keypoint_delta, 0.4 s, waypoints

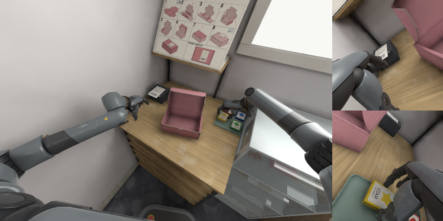R 370 592 515, -3 100 5, -74 -5 67, 30, tips 16 14 124, 26 77 125, 6 44 65, -13 41 58. L -144 515 482, 7 98 16, -39 17 -90, 71, tips 17 13 122, 29 -105 124, 6 -44 74, -13 -40 67. Base. Camera 1377, 0 73 68, 100 0 0

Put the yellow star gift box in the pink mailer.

R492453462474500526507495515t502510499i499489498m500500499r500500500 L500500499502499504499500496t500500500i499500500m500500500r500500500 B500500500
